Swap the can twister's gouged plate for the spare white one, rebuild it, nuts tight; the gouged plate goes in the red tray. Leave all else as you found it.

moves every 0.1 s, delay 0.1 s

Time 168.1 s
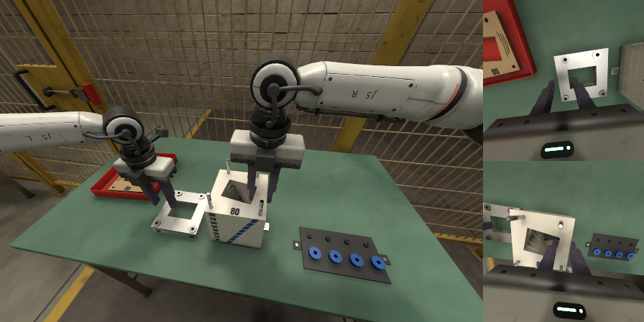C540 R512589309500600500599500483031e584525292 L441613321500600500599500483046e383530276 E501541

L500522500
L500518500
L500509500
L500503500
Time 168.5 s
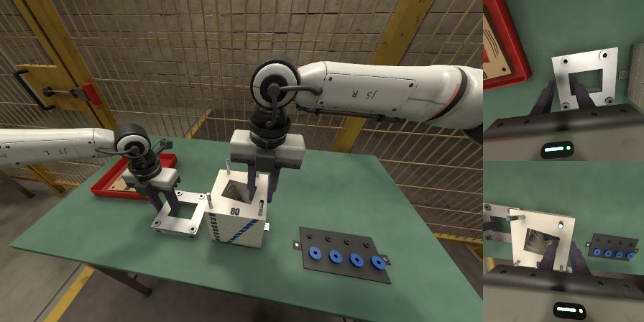C540 R512589309500600500599500483031e584525292 L441622321500600500599500483046e384534278 E501541

hold
L500500500500500500469
hold
hold
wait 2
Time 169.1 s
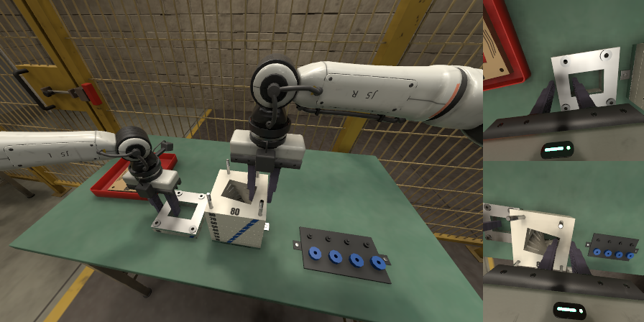C540 R512589309500600500599500483031e584525292 L441623321500600500599500483046e384534278 E501541

hold
hold
hold
R500501500500500500517
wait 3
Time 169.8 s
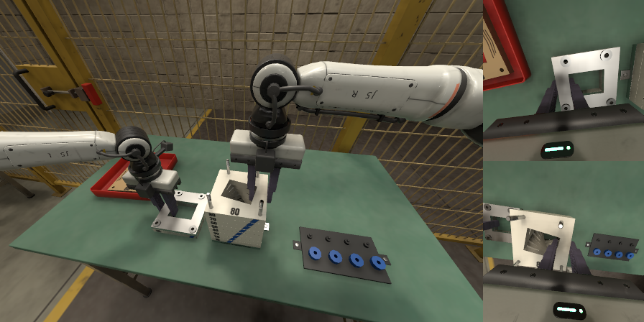C540 R512589309500600500599500483031e584525292 L441623321500600500599500483030e384534278 E501541

hold
hold
R500494500 L500497500
R500484500 L500491500
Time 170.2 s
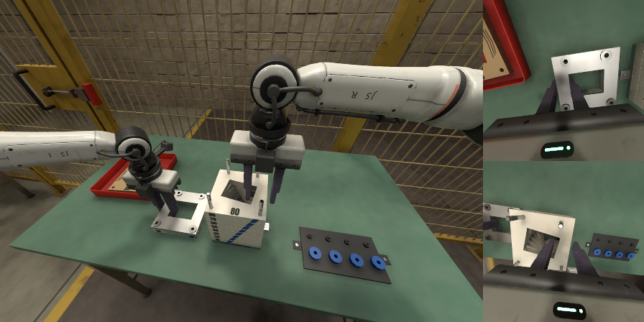C540 R512589309500600500599500483048e584525292 L441623321500600500599500483030e384534278 E501541

R500472500500498500492 L501483500
R500462500500494500500 L503475500
R505462496500490500500 L503468500
R514469491500488500500 L504465500
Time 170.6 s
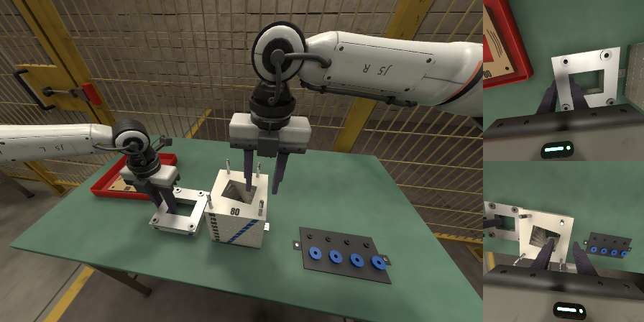C541 R512580309500600500599500485048e584521291 L441619321499600500599501483030e384532277 E501541

R528484484500486500500 L505465499e500485496
R541502476500484500500 L506465499e502484497
R544523474500482500500 L506465499e503486498
R537541478499482500500 L506465499e502489498
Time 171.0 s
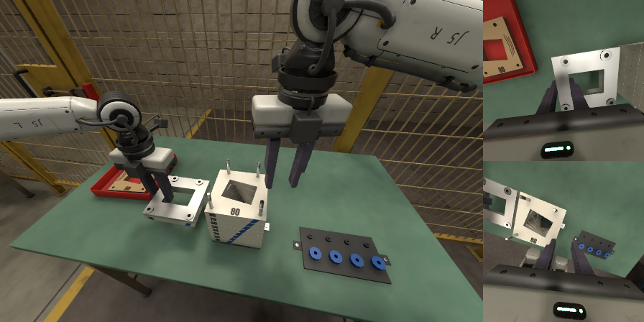C541 R523571303500600501600500508040e595520286 L443603321499600500598501483030e384526276 E501541

R530553482499483499500e533529485 L506466499e503489499
R526556483499483499500e529529484 L506466500e503486498
R526555484500483500500e527530482 L506465499e504486498
R526555484500484500500e525529480 L506465499e504487498
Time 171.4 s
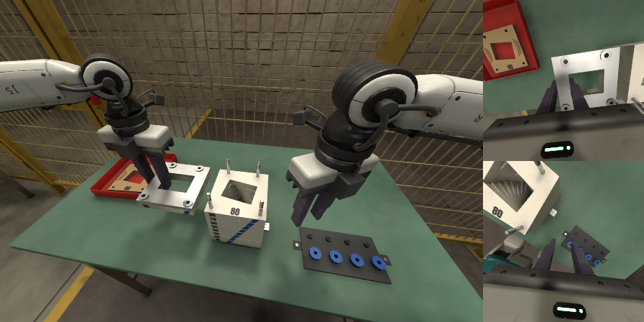C541 R537591294500600500594500534040e610532278 L446588321499600500599501483030e386520275 E501541

R522547486500486500500 L507466499e506487499
R516534490500490500500 L509467499e508486500
R509520494500494499500 L514471497e510486502
R504508497 L522478496e514487506
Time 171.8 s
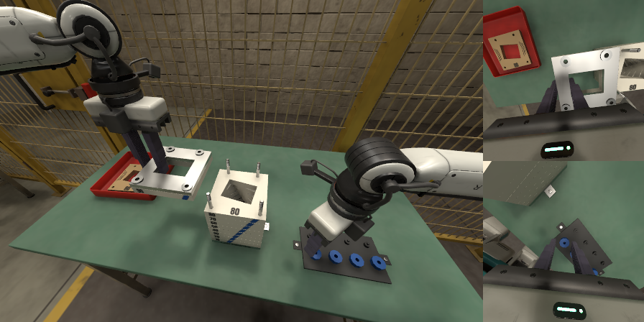C541 R546611288499600500585500553040e619542270 L448574320499600500599501483030e389514276 E501541

R501501500 L528486495e517490509
L532493495e519492510
L534497495e519493510
L534498495e520493510
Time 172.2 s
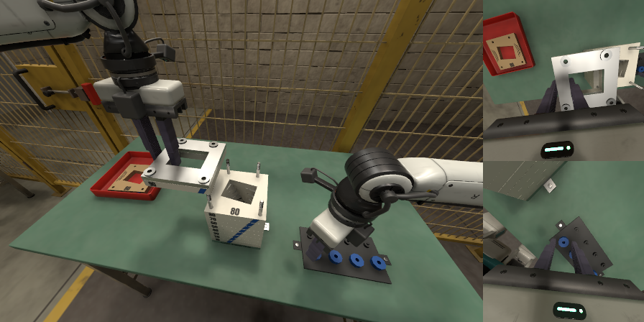C541 R547614288500600500584500555040e620543270 L460568318499600500599501483030e397509279 E501541

L533498494e521494510
L533498494e521495509
L532498494e521495509
L531498495e521495508
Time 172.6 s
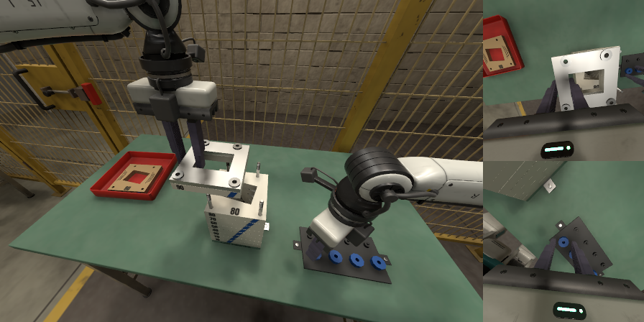C541 R547613288500600500584500555040e620543270 L474568316498600500599502483030e407506284 E501541

L525498496e517497505
L517499497e510499503
L509501498e504500502
L503504499e499502501
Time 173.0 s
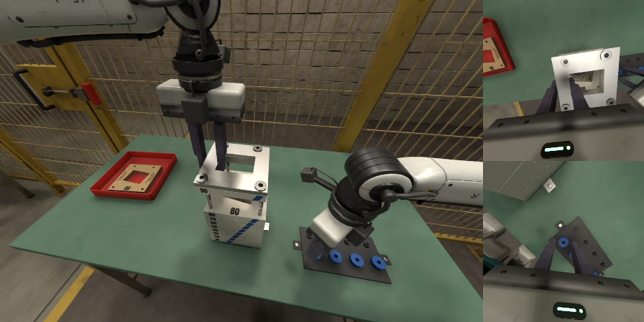C541 R547614288500600500584500555040e620543270 L485568314499600500599501483030e416505287 E501541

L500504500e497503500
L500501500500500498500e497502500
Le497501500
hold
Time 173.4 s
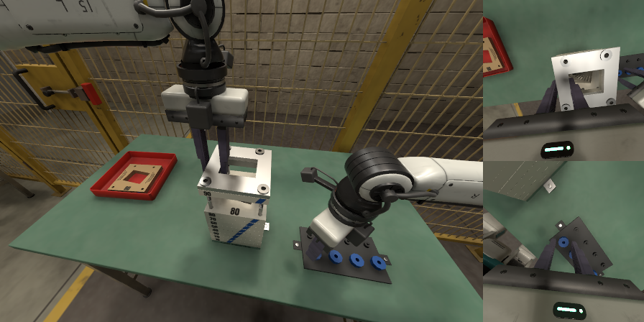C541 R547613288500600500584500555040e620543270 L486570314499600500599501483030e416505287 E501541

hold
hold
L500499499
L500502499
L500505499
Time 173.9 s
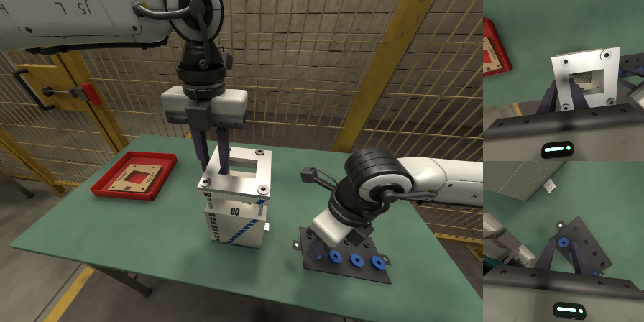C541 R547614288500600500584500555040e620543270 L486571313499600500599501483030e415506287 E501541

L500503500
hold
hold
hold
L501505499
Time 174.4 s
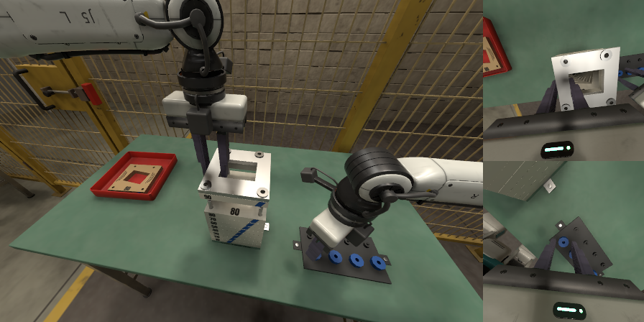C541 R547614288500600500584500555040e620543270 L485572314499600500599501483030e415507288 E501541

L501511499
L500511500
L500507500
L500503499
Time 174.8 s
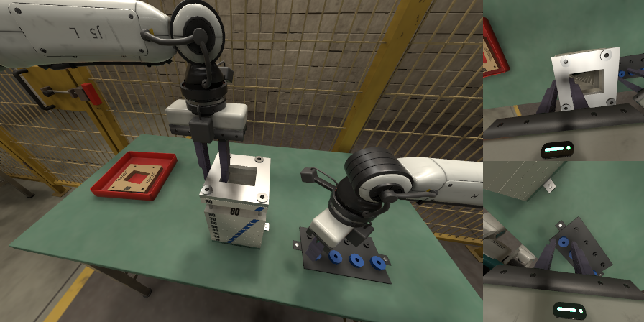C541 R547614288500600500584500555040e620543270 L486576313499600500599501483030e415508289 E501541

hold
hold
L501504500
L501509500
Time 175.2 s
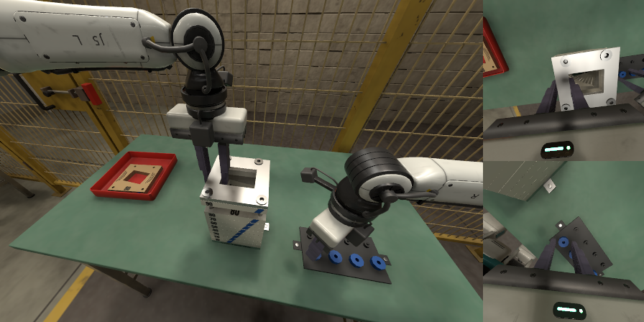C541 R547614288500600500584500555040e620543270 L485578313499600500599501483030e415509289 E501541

L501511499e501502501
L500509499
L500507500
L500505500
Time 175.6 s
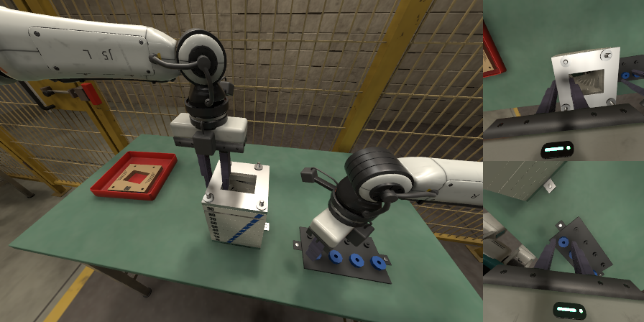C541 R547614288500600500584500555040e620543270 L486583313499600500599501483030e415510289 E501541

L501502500
hold
hold
R500508500
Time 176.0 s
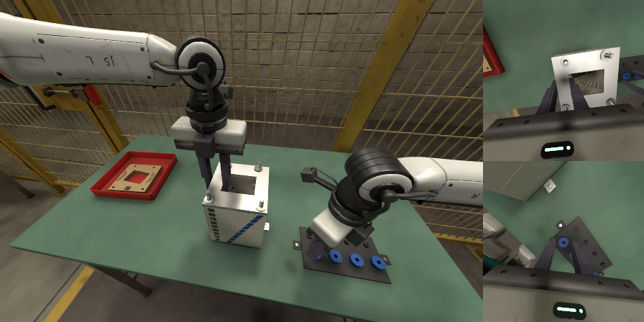C540 R547614288500600500584500555040e620543270 L486584314500600500599500483030e415511290 E501541

R500515500
R501518500
R500516500
R500509500
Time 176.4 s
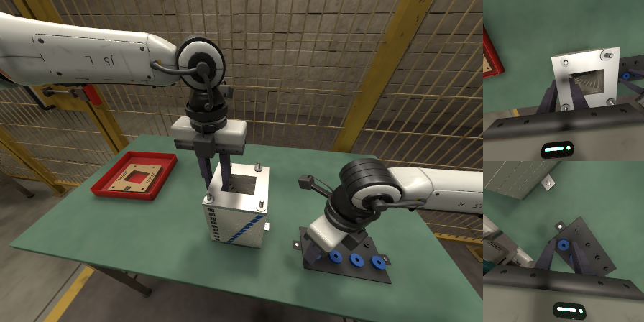C540 R547620288500600500584500555040e620546270 L486584314500600500599500483030e415511290 E501541

R500503500
hold
R500500499500500501475
hold
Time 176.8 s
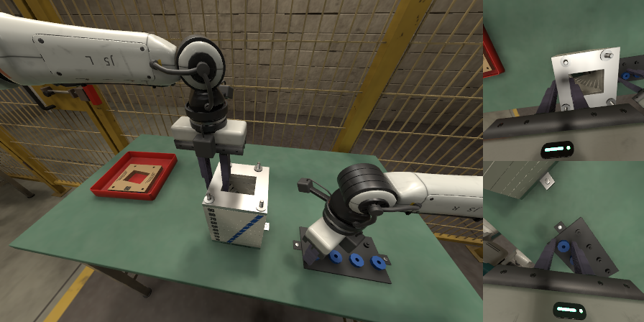C540 R547621288500600500584500555040e619547270 L486584314500600500599500483030e415511290 E501541

hold
hold
hold
hold
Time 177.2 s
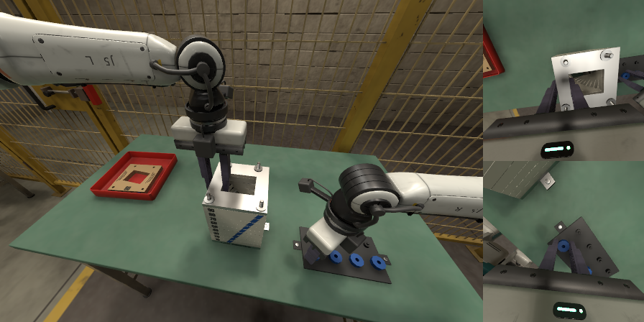C540 R547621288500600500584500555028e620547269 L486584314500600500599500483030e415511290 E501541

hold
hold
L500503500500500501516
hold
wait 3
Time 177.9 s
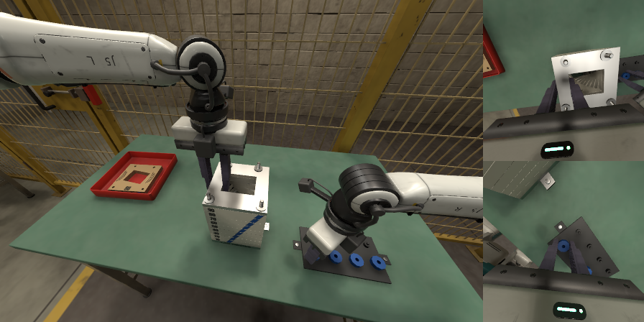C540 R547621288500600500584500555028e620547269 L486584314500600500599500483030e415511290 E501541

hold
L500495500
L500487500
R500494500500499500500 L500479500
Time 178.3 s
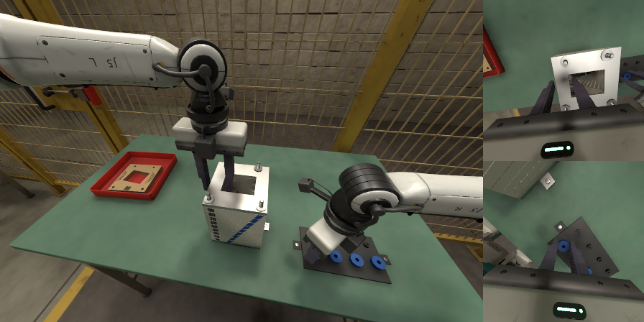C540 R547621288500600500584500555028e620547269 L486584313499600500599501483046e415511290 E501541

R500483500500497500500 L500473500
R494469502500495499500 L495471499
R484455504500492499500 L485472499
R474447505500490500500 L470477498e476493485
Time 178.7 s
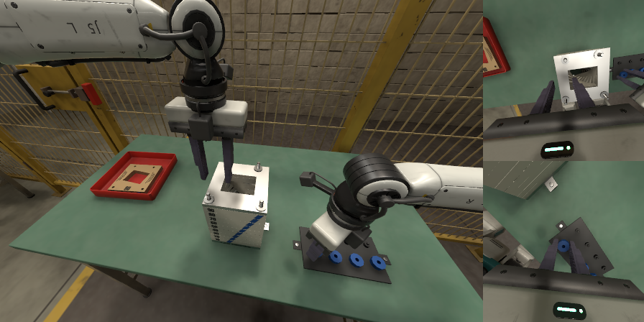C540 R546614288500600500581500558028e619544270 L485573313499600500599501483046e414507288 E501541

R469445505499489500500e472469524 L455486496e463499480
R468445505499488500500e468468523 L445492495e455506477
R467445506500488500500e466469520 L441494496e454510474
R469448506500489500500e467471516 L441493495499500500500e457512472
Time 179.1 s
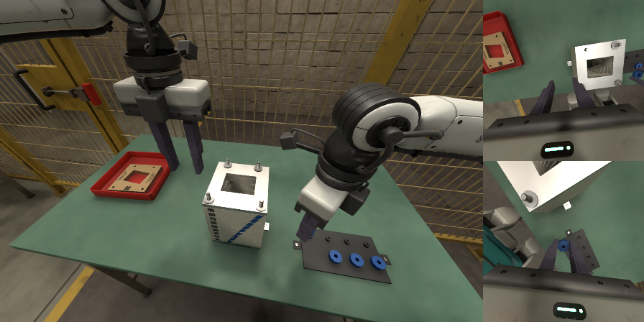C540 R536593290500600500572500569028e608531280 L471566312500600501599501483046e400507280 E501541

R472452505500490500500 L441493495e461514470
R474463505500492500500 L441493495e466515470
R475479505500494500500 L443493495e470516471
R468490506500493500500 L451494496e477513475
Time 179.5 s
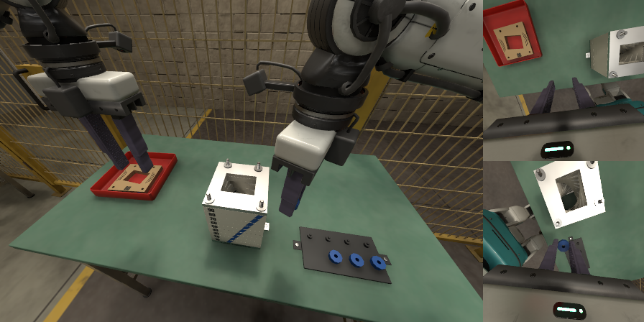C540 R521570293500600500559500580028e594520286 L442563310501600500599499483046e382513267 E501541

R454494509500491500500 L465496498
R443495511501490501500 L479498499
R438496512501489501500 L491499500
R445499510501489501500e447494504 L498499500
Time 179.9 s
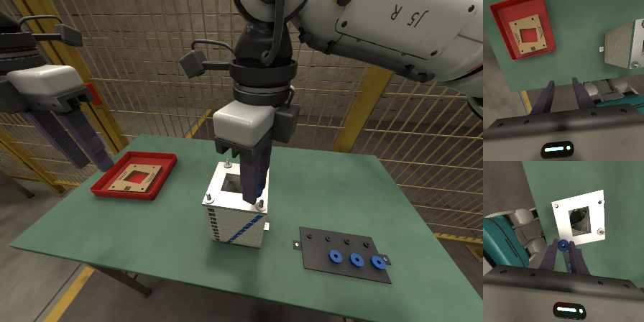C540 R503566296501600499549500587028e575517292 L425561309500600500599500483046e375518259 E501541

R457505508501491501500 L500499500500500500500
R473510506501494502500
R488513503501497501500
R497512501
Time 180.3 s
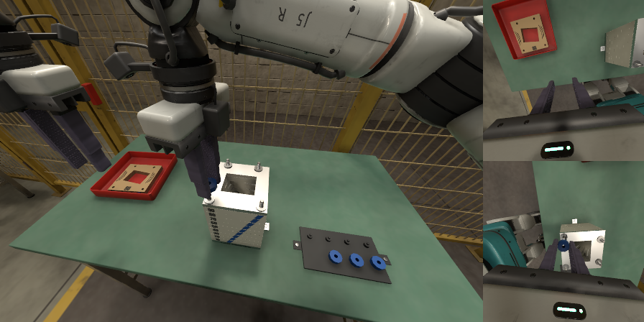C540 R484567300501600500536500593028e557516293 L425561309500600500599500483046e375518259 E501541

R500510500500499500500
R501507501
hold
R500501500
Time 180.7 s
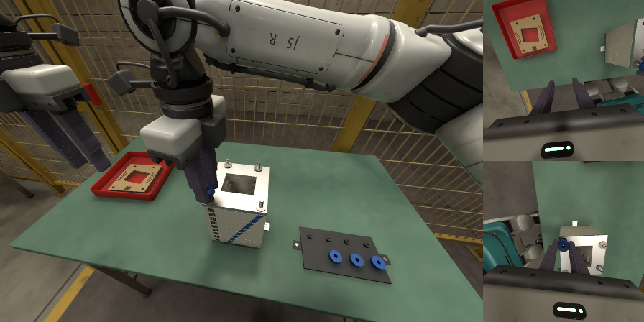C540 R483572300500600500535500594028e556518294 L425561309500600500599500483046e375518259 E501541

hold
hold
R500503500
R500505500
R500506500
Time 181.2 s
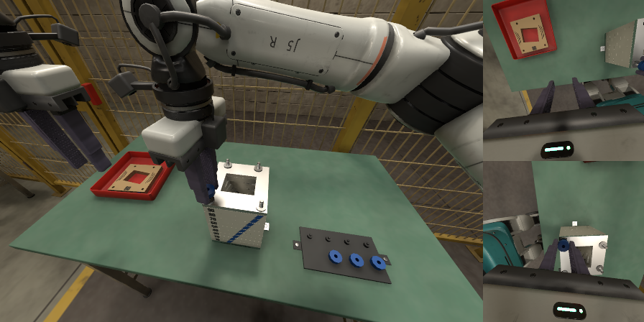C540 R483573300500600500535500594028e556519294 L425561309500600500599500483046e375518259 E501541

R500506500500504500500
R500504500500525500500
R501501500500547500500
R501501500500557500500
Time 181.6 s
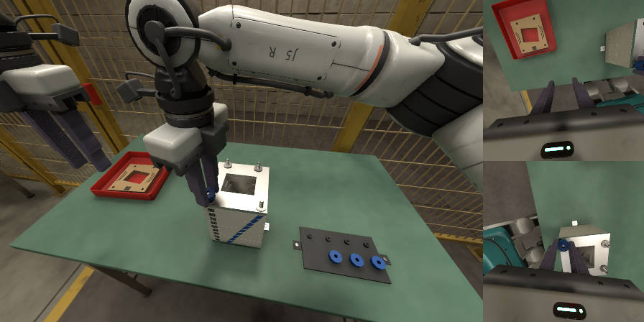C540 R483575300500600500549500587028e557519294 L425561309500600500599500483046e375518259 E501541

R501501500500558500500
R500501500500558500500e501486495
R500501500500559500500
R500501500500559500500
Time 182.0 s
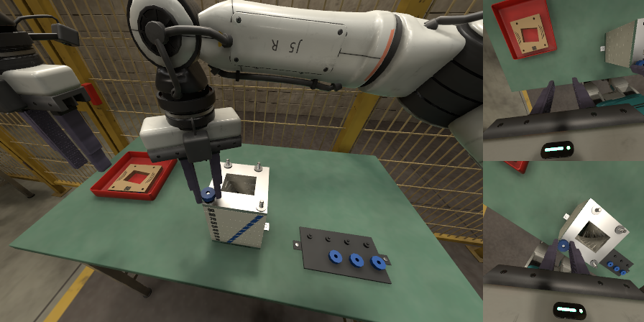C540 R483575300500600500598500519028e557515293 L425561309500600500599500483046e375518259 E501541

R500501500500559500500
R500501500500559500500e500484492
R500501500500558500500
R500500500500558500500 L500500500
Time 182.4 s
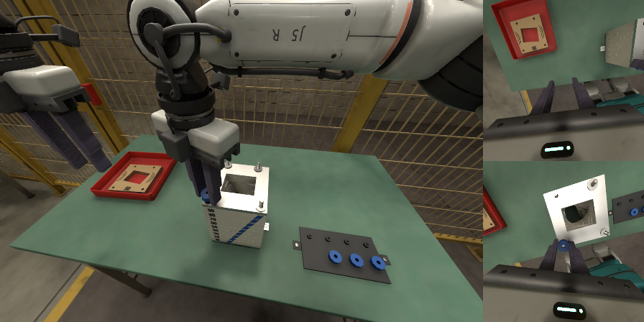C540 R483575300500600500577500436028e557509290 L425561309500600500599500483046e374518259 E501541

R500500500500559500500
R500500500500559500500e497483490
R500500500500558500500
R500500500500558500500
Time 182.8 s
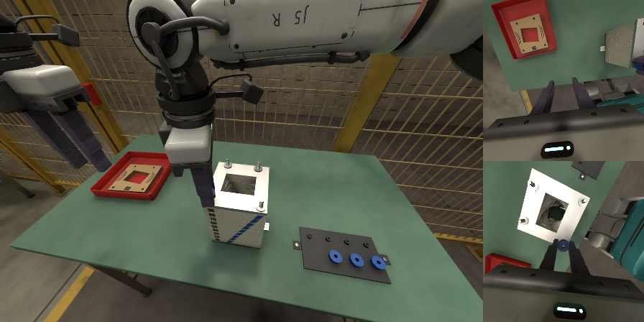C540 R483575300500600500499500400028e557502286 L425561309500600500599500483046e375518259 E501541

R500500500500558500500
R500500500500559500500e493482485
R500500500500559500500
R500500500500558500500
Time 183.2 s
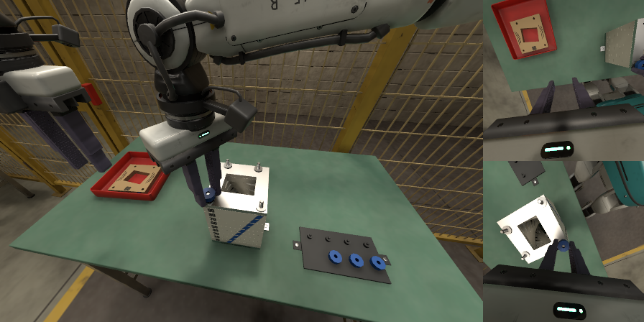C540 R483575300500600500422500437028e554495281 L425561309500600500599500483046e374518259 E501541

R500500500500558500500
R500500500500559500500
R500500500500559500500e488483480
R500499500500558500500
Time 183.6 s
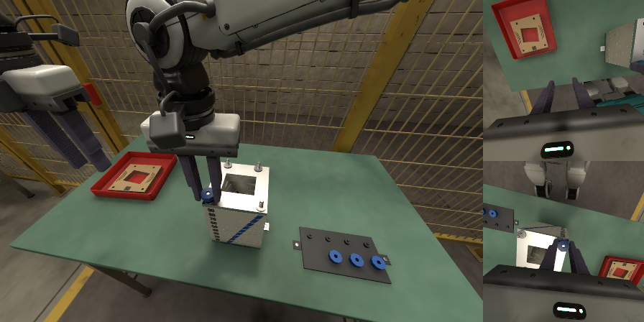C540 R483575300500600500402500521028e551488274 L425561309500600500599500483046e375518259 E501541

R500499500500558500500
R500499500500559500500e489491484
R500499500500555499512e490493488
R500499500500534499500
